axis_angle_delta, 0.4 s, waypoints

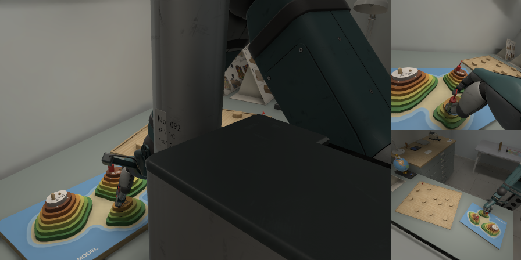R 116 584 78, -31 25 -92, 59 81 2, 12, tips 15 27 124, 15 66 126, 6 43 71. Base. Camera -224 -1 541, 64 65 -40, 72 -70 3

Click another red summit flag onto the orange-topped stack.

position: 0.1 -0.5 1.3; rotation: -0.34 -0.77 -0.55 0.3; gripper: 1.2; thumb: 0.0 0.0 0.0; index: 0.0 0.0 0.0; middle: 0.0 0.0 0.3
base: 0.0 0.0 0.0
